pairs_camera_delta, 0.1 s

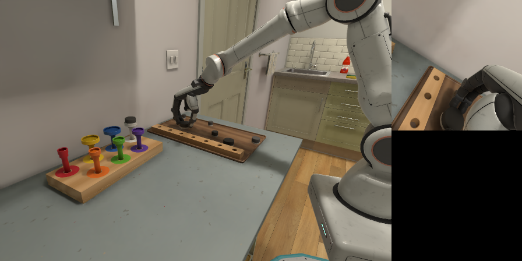R -47 -39 963, -6 91 41, -76 -31 57, 40, tips 21 37 176, 33 98 177, 9 98 177, -14 57 86, -30 57 78. Base. Camera 1248, 3 -92 -39

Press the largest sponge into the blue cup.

position x=-7 y=-21 z=-39 rotation rx=+0.0 ry=-0.3 rz=-0.2 grip=-15 thumb thumb_x=+1 thumb_y=+12 thumb_z=-3 index index_x=-1 index_y=-6 index_z=-2 middle middle_x=+0 middle_y=-6 middle_z=-2 ring ring_x=+0 ring_y=+1 ring_z=-3 little little_x=+0 little_y=+1 little_z=-2 | base forward=+0 left=+0 turn_left=+0.0
